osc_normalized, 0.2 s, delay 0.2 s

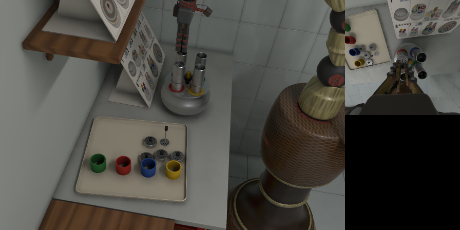R 583 -208 337, 0 0 -100, -36 -93 0, 10. Camera 883 1023 1168, -17 -70 -69, -98 15 9

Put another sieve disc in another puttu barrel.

[0.001, -0.001, -0.136, 0.000, 0.000, 0.000, 1.00]
